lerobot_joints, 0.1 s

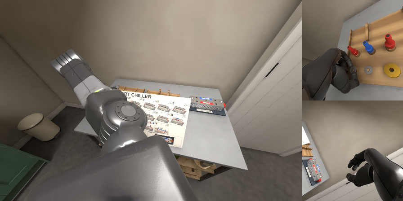R joints 102 45 -69 97 -53 45 134, 478 -29 508, 39 55 -74, -9 82 56, 14, tips 15 32 124, 24 61 126, 6 62 125, -10 40 66, -21 39 60. L joints 66 115 -137 72 150 3 -3, -46 810 17, 0 0 -100, -17 -99 0, 8, tips 19 -30 107, 18 -62 108, 6 -44 69, -9 -40 61, -21 -40 55. Torso joints 292. Base. Head 67 44. Camera 41 78 625, 25 66 -71, 92 -39 -4
{"right_j1.pos": 102.4, "right_j2.pos": 44.6, "right_j3.pos": -69.2, "right_j4.pos": 97.2, "right_j5.pos": -53.0, "right_j6.pos": 44.9, "right_j7.pos": 134.4, "right_grip.pos": 14, "right_thumb_x.pos": 15.3, "right_thumb_y.pos": 32.4, "right_thumb_z.pos": 124.4, "right_index_x.pos": 24.2, "right_index_y.pos": 60.9, "right_index_z.pos": 125.8, "right_middle_x.pos": 6.2, "right_middle_y.pos": 61.5, "right_middle_z.pos": 125.0, "right_ring_x.pos": -9.9, "right_ring_y.pos": 40.5, "right_ring_z.pos": 65.9, "right_little_x.pos": -21.0, "right_little_y.pos": 38.8, "right_little_z.pos": 59.8, "left_j1.pos": 65.6, "left_j2.pos": 114.9, "left_j3.pos": -137.3, "left_j4.pos": 72.1, "left_j5.pos": 149.9, "left_j6.pos": 3.3, "left_j7.pos": -3.3, "left_grip.pos": 8, "left_thumb_x.pos": 18.5, "left_thumb_y.pos": -30.2, "left_thumb_z.pos": 106.6, "left_index_x.pos": 17.8, "left_index_y.pos": -62.1, "left_index_z.pos": 108.4, "left_middle_x.pos": 6.4, "left_middle_y.pos": -43.6, "left_middle_z.pos": 69.0, "left_ring_x.pos": -9.5, "left_ring_y.pos": -39.7, "left_ring_z.pos": 61.0, "left_little_x.pos": -20.8, "left_little_y.pos": -40.0, "left_little_z.pos": 55.2, "t1.pos": 292.2, "forward.pos": 0.0, "left.pos": 0.0, "turn_left.pos": 0.0, "pan.pos": 67.1, "tilt.pos": 44.4}

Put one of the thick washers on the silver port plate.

{"right_j1.pos": 102.3, "right_j2.pos": 44.7, "right_j3.pos": -69.2, "right_j4.pos": 97.2, "right_j5.pos": -53.0, "right_j6.pos": 44.9, "right_j7.pos": 134.3, "right_grip.pos": 14, "right_thumb_x.pos": 15.3, "right_thumb_y.pos": 32.5, "right_thumb_z.pos": 124.4, "right_index_x.pos": 24.2, "right_index_y.pos": 60.9, "right_index_z.pos": 125.8, "right_middle_x.pos": 6.2, "right_middle_y.pos": 61.5, "right_middle_z.pos": 125.0, "right_ring_x.pos": -10.0, "right_ring_y.pos": 40.7, "right_ring_z.pos": 66.1, "right_little_x.pos": -20.7, "right_little_y.pos": 38.8, "right_little_z.pos": 59.8, "left_j1.pos": 61.0, "left_j2.pos": 116.2, "left_j3.pos": -132.9, "left_j4.pos": 74.1, "left_j5.pos": 150.0, "left_j6.pos": 2.8, "left_j7.pos": -3.0, "left_grip.pos": 0, "left_thumb_x.pos": 18.5, "left_thumb_y.pos": -34.3, "left_thumb_z.pos": 104.2, "left_index_x.pos": 18.7, "left_index_y.pos": -57.0, "left_index_z.pos": 105.6, "left_middle_x.pos": 6.3, "left_middle_y.pos": -43.6, "left_middle_z.pos": 66.5, "left_ring_x.pos": -9.5, "left_ring_y.pos": -39.7, "left_ring_z.pos": 59.3, "left_little_x.pos": -20.4, "left_little_y.pos": -40.3, "left_little_z.pos": 53.4, "t1.pos": 292.2, "forward.pos": -0.1, "left.pos": 0.1, "turn_left.pos": 0.0, "pan.pos": 67.1, "tilt.pos": 44.3}
